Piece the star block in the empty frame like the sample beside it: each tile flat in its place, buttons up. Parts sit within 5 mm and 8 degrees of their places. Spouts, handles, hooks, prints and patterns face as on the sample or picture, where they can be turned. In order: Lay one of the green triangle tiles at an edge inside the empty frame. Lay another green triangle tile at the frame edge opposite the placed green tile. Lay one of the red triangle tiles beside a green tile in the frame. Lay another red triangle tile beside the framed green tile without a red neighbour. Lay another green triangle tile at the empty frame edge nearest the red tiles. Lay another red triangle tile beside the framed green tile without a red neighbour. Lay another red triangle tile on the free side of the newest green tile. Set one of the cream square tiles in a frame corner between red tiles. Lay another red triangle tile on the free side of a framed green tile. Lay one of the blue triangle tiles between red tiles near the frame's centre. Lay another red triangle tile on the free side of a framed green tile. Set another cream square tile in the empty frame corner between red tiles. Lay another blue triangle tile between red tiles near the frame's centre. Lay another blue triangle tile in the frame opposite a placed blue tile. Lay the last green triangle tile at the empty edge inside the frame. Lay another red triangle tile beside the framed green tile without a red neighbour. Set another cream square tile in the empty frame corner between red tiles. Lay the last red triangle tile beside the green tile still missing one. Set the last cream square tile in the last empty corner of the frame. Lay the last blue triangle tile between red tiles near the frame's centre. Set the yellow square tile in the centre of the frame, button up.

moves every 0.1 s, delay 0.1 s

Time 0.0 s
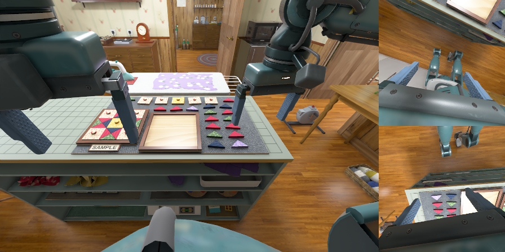C541 R544555316500600500401500484110e612511288 L466538281500600500599500516110e397487253 E491541

hold
B503499505
B509498516
B518497532
B528496547
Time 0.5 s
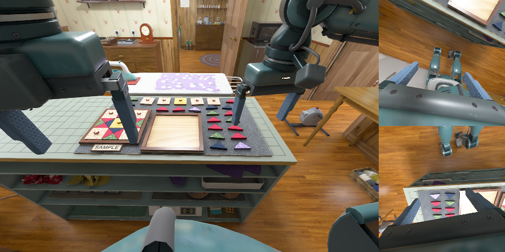C541 R544555316500600500401500484110e613511287 L466538281500600500599500516110e397487254 E491541

B535495559
B539494568
B541494572
B541494571
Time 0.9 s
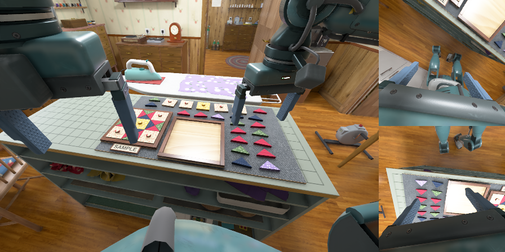C541 R544555316500600500401500484110e614511283 L466538281500600500599500516110e398487253 E491541

B539495566
B534495559
B527496547
B518497532
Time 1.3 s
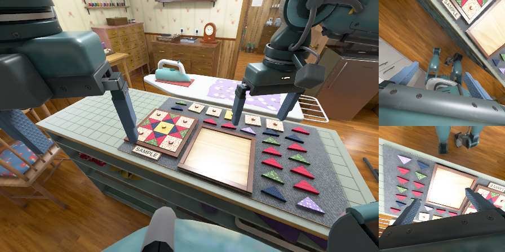C541 R544555316501600499401500484110e612510288 L466538281500600499599500516110e397486252 E491541

B509498516
hold
hold
hold
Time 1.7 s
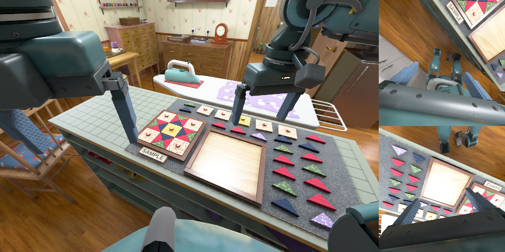C541 R544555316500600500401500484110e612511289 L466538281500600500599500516110e397487253 E491541

hold
hold
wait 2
E488501
E462503
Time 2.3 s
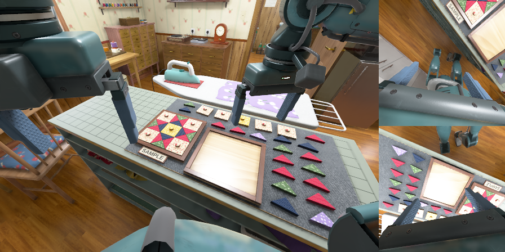C541 R544555316500600500401500484110e612511288 L466538281500600500599500516110e397487253 E491541

E431505
E411507
E410507
E433505
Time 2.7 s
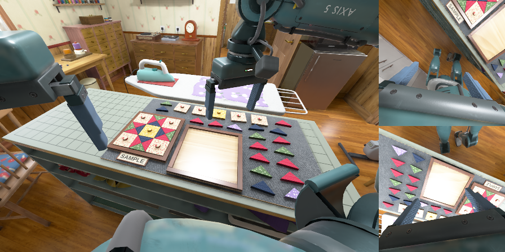C542 R518554324500600500409500458110e591510316 L453537269500600500591500542110e394486223 E475542

hold
hold
hold
hold
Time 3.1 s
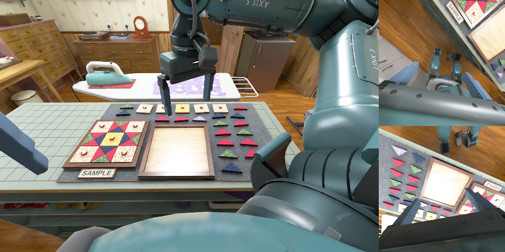C543 R500554325500600500418500442110e574510331 L446537260500600500582500558110e396486204 E465543

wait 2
R501501500500501500500
R504503502500504500500
R509507506500509500500
R518515511500518500500
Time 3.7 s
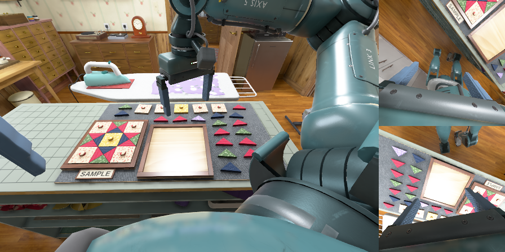C543 R501555326500600500417500444110e575510331 L446537260500600500581500558110e396486204 E465543

R527522516500527500460
R535527520500535500460
R539530523500540500460
R540532524500541500460
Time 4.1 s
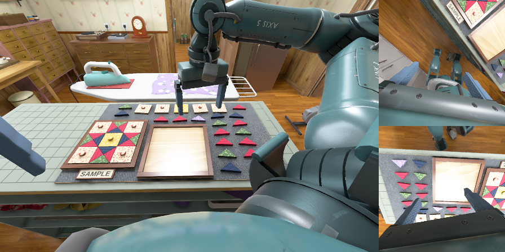C543 R511563332500600500402500478100e585519329 L446537260500600500581500558110e396486204 E465543

R540533524500541500460
R541533524500541500466
R541532523500541499500
R540532523500541499500
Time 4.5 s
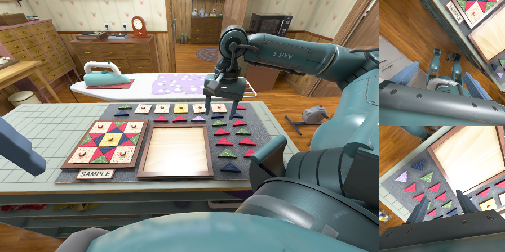C543 R530579343500600499410500545060e602535318 L446537260500600500581500558110e396486204 E465543

R540532523500541499500
R541532524501541500500
R540532523501540500500e512517480
R538533522500539500500e510514484
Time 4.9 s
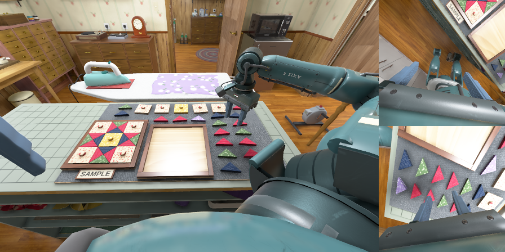C543 R545591352500600499446501584048e608541311 L446537260500600500581500558110e396486204 E465543

R534532520500535500500e506510489
R526528516501527499500
R518523511501519499500
R509515505500510500500
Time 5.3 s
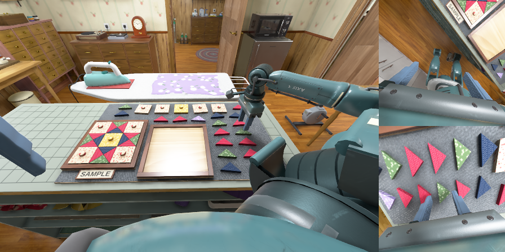C543 R560604360500600499493501600048e611545306 L446537260500600500581500558110e396486204 E465543

R503509502
hold
R500501500
hold
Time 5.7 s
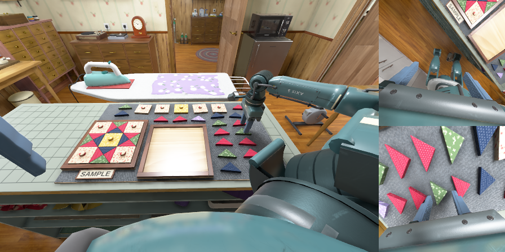C543 R562609362500600499502501600048e611545306 L446537260500600500581500558110e396486204 E465543

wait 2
R499504499
R498508498
R499511498500500499500
R499513499
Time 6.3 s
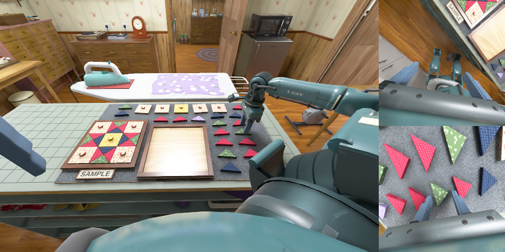C543 R562611361500600499502501600048e611545306 L446537260500600500581500558110e396486204 E465543

R499511500e500496502
R500508500e500495502
Re500496501
hold
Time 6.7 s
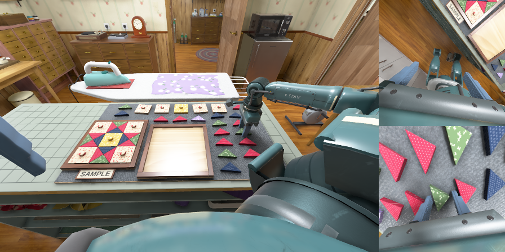C543 R562615361501600499502501600048e610543308 L446537260500600500581500558110e396486204 E465543

hold
R500500500500500500485
hold
hold
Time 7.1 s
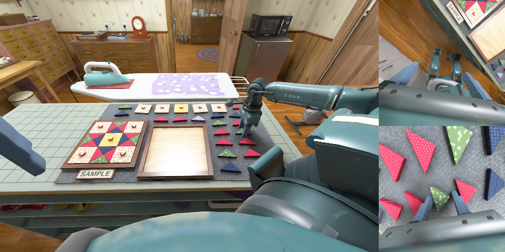C543 R562615361501600499502501600045e610543308 L446537260500600500581500558110e396486204 E465543

hold
hold
R500500500500500500496
hold
hold
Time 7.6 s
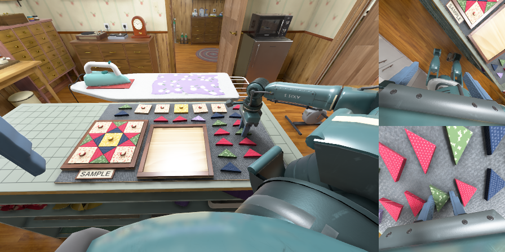C543 R562615361501600499502501600036e610543308 L446537260500600500581500558110e396486204 E465543

R500493500
R499486500
R498478499
R496474498500497500500
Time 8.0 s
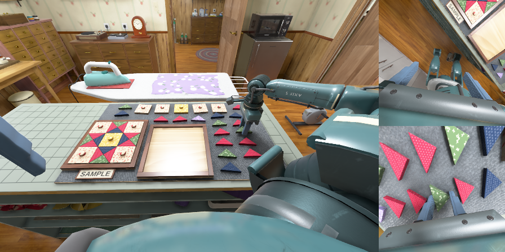C543 R561611361501600499502501600036e611543307 L446537260500600500581500558110e396486204 E465543

R489476495500490500500
R481482492500482500500
R469490488500473500500
R461497484500467500500
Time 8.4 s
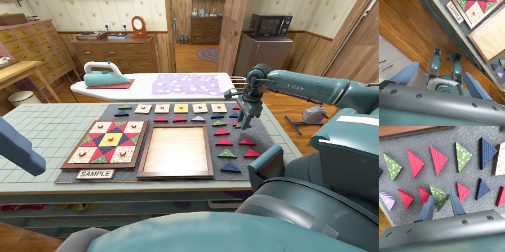C543 R555602358501600500483500599036e611543308 L446537260500600500581500558110e396486204 E465543

R456500482500463500500
R455500482500461500500
R454500481499460500500
R454500481499460500500e474487526
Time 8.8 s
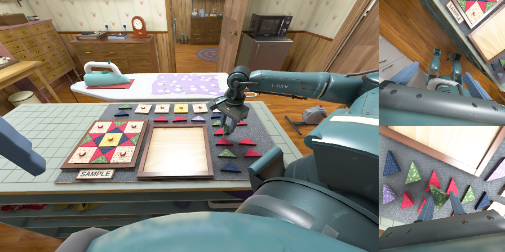C543 R537602351501600500434500575036e604539316 L446537260500600500581500558110e396486204 E465543

R454499482500460501500e471484526
R455499482500461501500e467486526
R459499483500464500500e468488523
R465499485500470500500
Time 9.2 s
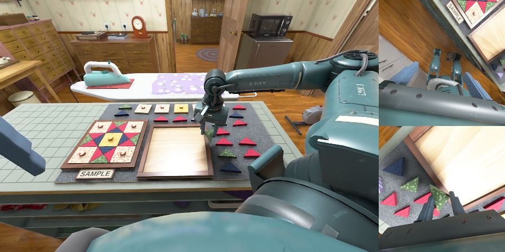C543 R518602343501600500403501526036e592533327 L446537260500600500581500558110e396486204 E465543

R475498490500479500500
R485498494500487500500
R493499498500493501500
hold
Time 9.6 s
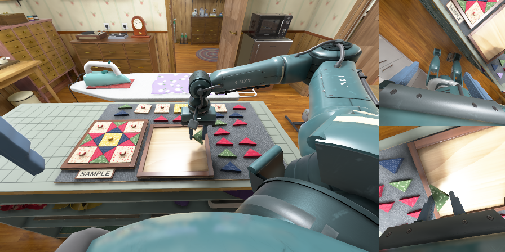C543 R509601339501600501400501498036e582529333 L446537260500600500581500558110e397486204 E465543

R500500500
hold
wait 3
R500506499
R500512499499500499500
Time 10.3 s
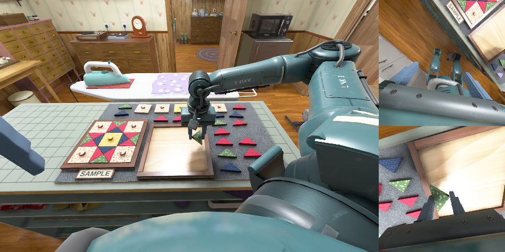C543 R508601339500600501400500497036e581530333 L446537260500600500581500558110e396486204 E465543

R501519499
R501523500
R500522500
R500517500
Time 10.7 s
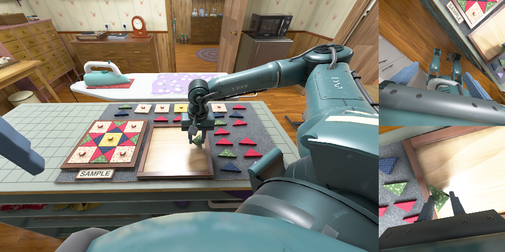C543 R509609338501600500400501497036e579532335 L446537260500600500581500558110e396486204 E465543

R500510500
R500505500501500500510
R500502500501500500508
hold
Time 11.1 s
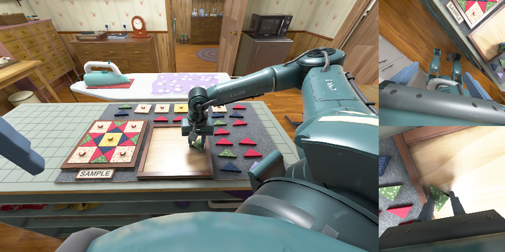C543 R509613338501600500400501497043e579533335 L446537260500600500581500558110e396486204 E465543

hold
hold
hold
R500497500499501492500
R501494500499502486500
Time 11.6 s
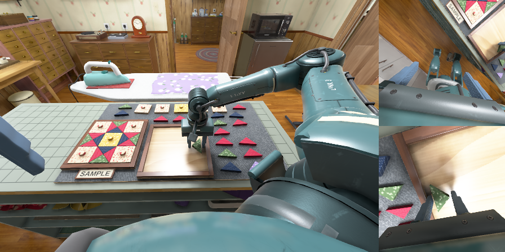C543 R509613338501600500400501497044e579533335 L446537260500600500581500558110e396486204 E465543

R502495500500501489500
R506498500
R508500500
R508500500
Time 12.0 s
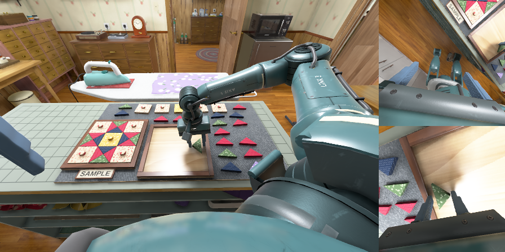C543 R510611338515599500401515498044e573532338 L446537260500600500581500558110e397486204 E465543

R506500500
R505500500
R504500500
R503500500
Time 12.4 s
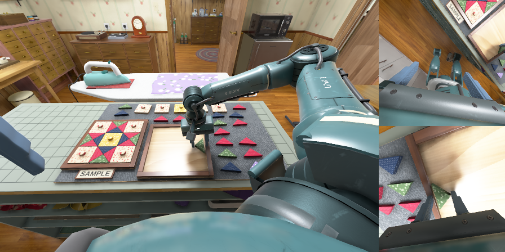C543 R513611338515599500401515498044e576532336 L446537260500600500581500558110e396486204 E465543

hold
hold
hold
R499496500
R498491500e498493500
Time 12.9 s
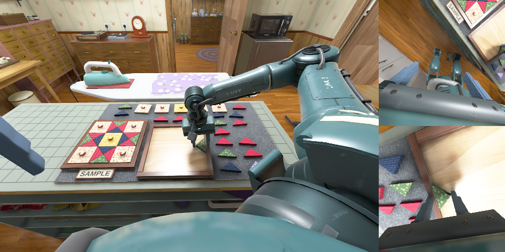C543 R514611338515599500401515498044e576532336 L446537260500600500581500558110e396486204 E465543

R500487502501502500500
R503484505501506500504
R509486512501514501500
R514489519503522503500
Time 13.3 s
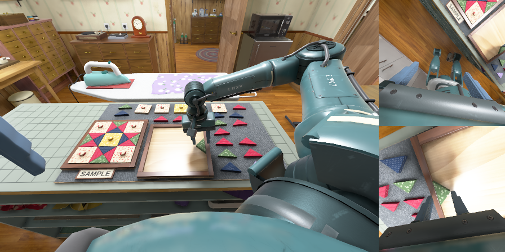C543 R514607339515599500401515502045e577530336 L446537260500600500581500558110e396486204 E465543

R519494526504530503500
R521498532504536503500
R522500534503539504500
R522500535503540504500
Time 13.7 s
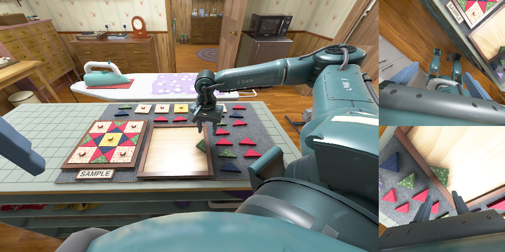C543 R522604352510600500413509549048e587532330 L446537260500600500581500558110e396486204 E465543

R522500535503540504500e512502492
R522500534503539503500e507500495
R521502533502537503500
R519505530501534503500
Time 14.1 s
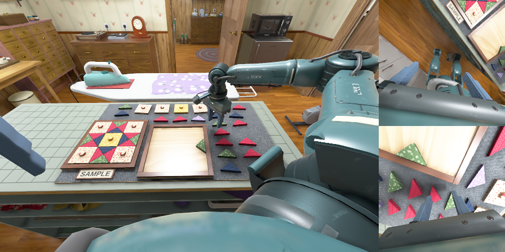C543 R531604366504600499455502589048e591533328 L446537260500600500581500558110e396486204 E465543

R515508523501526503500
R510509516501518502500
R505508508501510501500
R501506502
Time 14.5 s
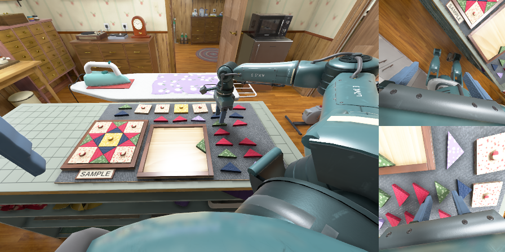C543 R536607375500600499487501599048e591535328 L446537260500600500581500558110e396486204 E465543

R500503500
hold
hold
hold
hold
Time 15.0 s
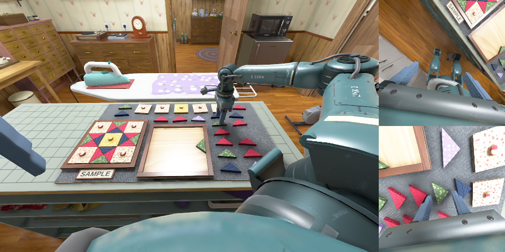C543 R537608375500600500489500599048e591535328 L446537260500600500581500558110e396486204 E465543

R500504500
R500508500
R500513500499501499500
R500514500
R500512500
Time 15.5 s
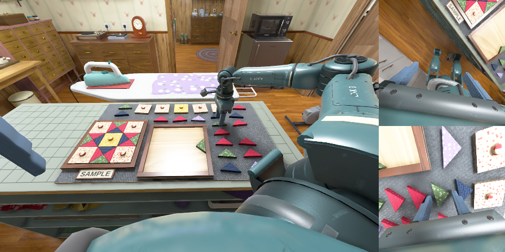C543 R537611375501600499490501599048e590535328 L446537260500600500581500558110e396486204 E465543

R500508499
R500504500
hold
hold
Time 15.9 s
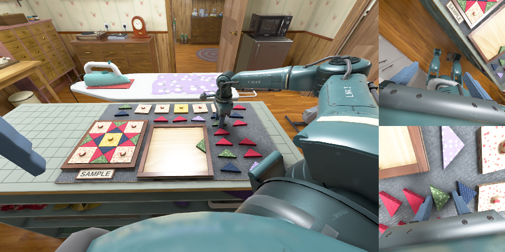C543 R537615375501600499490501600048e590536329 L446537260500600500581500558110e396486204 E465543

R500500500500500500485
hold
hold
hold
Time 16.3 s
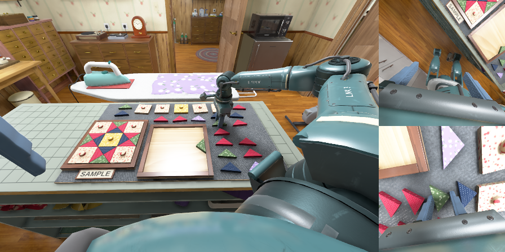C543 R537615375501600499490501600037e590536329 L446537260500600500581500558110e396486204 E465543

hold
R500500500500500500496
hold
hold
R500493500
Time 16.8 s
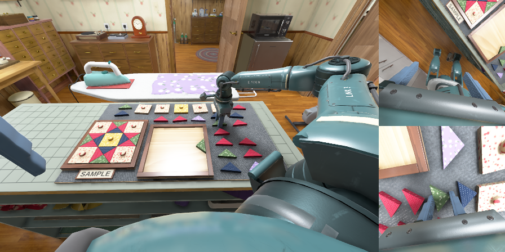C543 R537615375501600499490501600036e590536329 L446537260500600500581500558110e396486204 E465543

R500485499
R498477499500501500500
R495473497500503500500
R486476492500510500500
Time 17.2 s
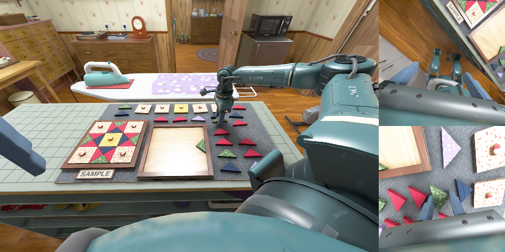C543 R536608375501600499491501600036e591535328 L446537260500600500581500558110e396486204 E465543

R475482486500518500500e493490504
R461490479500527500500
R450496473500534500500
R444500469500538500500
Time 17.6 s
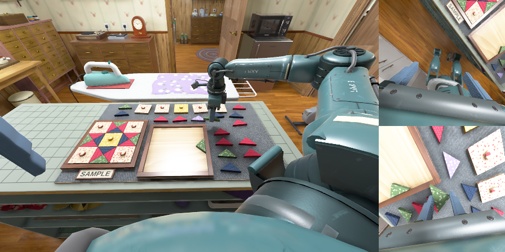C543 R524602368501600500522500598036e588532330 L446537260500600500581500558110e396486204 E465543

R442501468500541500500
R442501468500541501500e458489517
R442500468500541501500
R442499468500542501500
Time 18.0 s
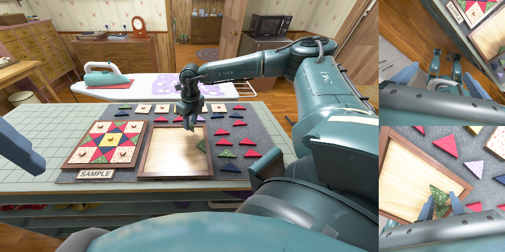C543 R499602354501600500572500570036e572528337 L446537260500600500581500558110e396486204 E465543

R443499468500541500500
R448499471500537500500
R456499475500532501500e457494502
R469498483500523501500e468493499
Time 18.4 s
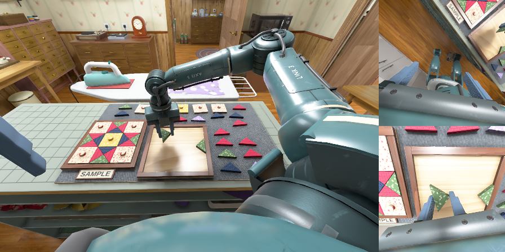C543 R477602341501600500598499521036e550526341 L446537260500600500581500558110e397486204 E465543

R481498490500515501500e481496499
R491499495
R497500499500502500500
hold
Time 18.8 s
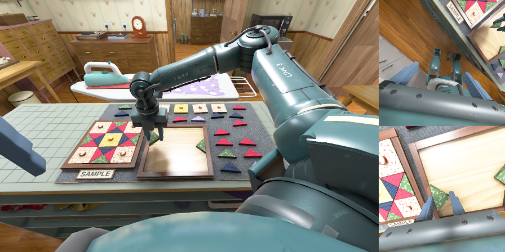C543 R469601337500600500600500502036e541524341 L446537260500600500581500558110e396486204 E465543

hold
hold
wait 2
R501506500500499501500
R501513500
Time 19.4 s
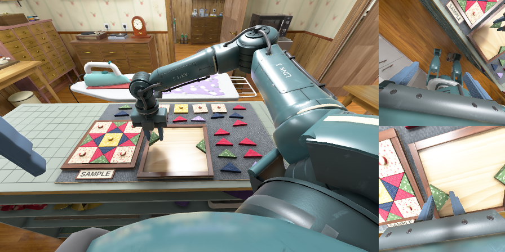C543 R469601337500600500600500502036e541524341 L446537260500600500581500558110e396486204 E465543

R501520500
R500523500
R500522500
R500517500
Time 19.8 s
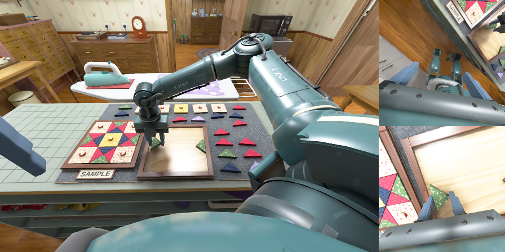C543 R470610337500600500600500503036e540528342 L446537260500600500581500558110e396486204 E465543

R500510500
R500505500500500500510
R500502500500500500508
hold
